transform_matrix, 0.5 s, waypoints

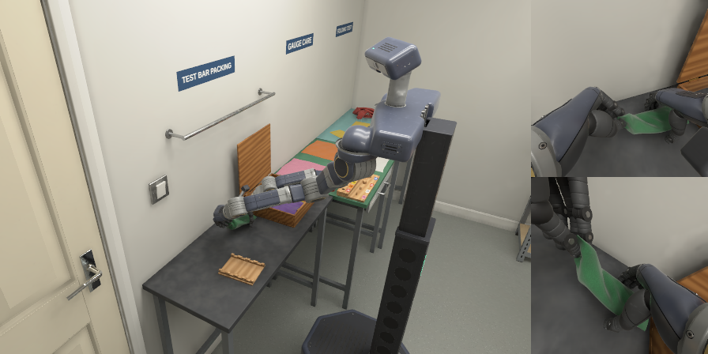R 606 66 829, 2 14 -99, 100 3 2, 79, tips 15 0 124, 21 94 126, 4 94 125, -13 94 122, -28 95 107. L 603 167 902, 4 -50 -86, -100 -4 -2, 0, tips 14 -43 124, 23 -54 127, 4 -49 125, -12 -47 121, -28 -49 109. Base. Camera -185 1228 1831, 44 -76 -48, -86 -50 1
right matrix: -0.034 0.999 0.019 0.606 0.989 0.031 0.143 0.066 0.142 0.023 -0.990 0.829; gripper: 0.079; thumb: 0.015 0.000 0.124; index: 0.021 0.094 0.126; middle: 0.004 0.094 0.125; ring: -0.013 0.094 0.122; little: -0.028 0.095 0.107
left matrix: 0.024 -0.999 0.042 0.603 -0.865 -0.042 -0.500 0.167 0.501 -0.024 -0.865 0.902; gripper: 0.000; thumb: 0.014 -0.043 0.124; index: 0.023 -0.054 0.127; middle: 0.004 -0.049 0.125; ring: -0.012 -0.047 0.121; little: -0.028 -0.049 0.109
base: 0.000 0.000 0.000

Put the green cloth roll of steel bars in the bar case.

right matrix: -0.032 0.999 0.021 0.606 0.990 0.029 0.142 0.064 0.141 0.025 -0.990 0.817; index: 0.021 0.094 0.125
left matrix: 0.024 -0.999 0.042 0.603 -0.864 -0.042 -0.502 0.167 0.503 -0.025 -0.864 0.904; thumb: 0.020 -0.080 0.102; index: 0.018 -0.026 0.113; middle: 0.005 -0.038 0.119; ring: -0.012 -0.047 0.122; little: -0.028 -0.050 0.109
